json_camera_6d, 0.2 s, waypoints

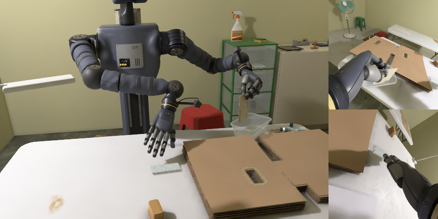R -6 138 1092, -20 89 40, -20 36 -91, 30, tips 55 104 75, 27 143 97, 4 153 102, -17 145 98, -40 123 85. L 340 -59 1195, -46 82 -33, -77 -19 61, 0, tips 15 -41 124, 24 -52 125, 7 -53 125, -11 -42 56, -22 -42 51. Camera 550, -3 -93 -36
{"right": {"position": [-0.006, 0.138, 1.092], "rotation": [0.960, 0.262, -0.102, -0.196, 0.363, -0.911], "gripper": 0.030, "thumb": [0.055, 0.104, 0.075], "index": [0.027, 0.143, 0.097], "middle": [0.004, 0.153, 0.102], "ring": [-0.017, 0.145, 0.098], "little": [-0.040, 0.123, 0.085]}, "left": {"position": [0.340, -0.059, 1.195], "rotation": [-0.442, -0.535, -0.721, -0.769, -0.189, 0.611], "gripper": 0.000, "thumb": [0.015, -0.041, 0.124], "index": [0.024, -0.052, 0.125], "middle": [0.007, -0.053, 0.125], "ring": [-0.011, -0.042, 0.056], "little": [-0.022, -0.042, 0.051]}}

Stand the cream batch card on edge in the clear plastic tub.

{"right": {"position": [-0.006, 0.138, 1.092], "rotation": [0.960, 0.262, -0.102, -0.196, 0.363, -0.911], "gripper": 0.030, "thumb": [0.055, 0.104, 0.075], "index": [0.027, 0.143, 0.096], "middle": [0.004, 0.153, 0.102], "ring": [-0.017, 0.145, 0.098], "little": [-0.040, 0.123, 0.085]}, "left": {"position": [0.340, -0.043, 1.203], "rotation": [-0.443, -0.534, -0.720, -0.769, -0.187, 0.611], "gripper": 0.000, "thumb": [0.016, -0.050, 0.120], "index": [0.023, -0.047, 0.123], "middle": [0.006, -0.049, 0.123], "ring": [-0.011, -0.043, 0.056], "little": [-0.022, -0.042, 0.051]}}
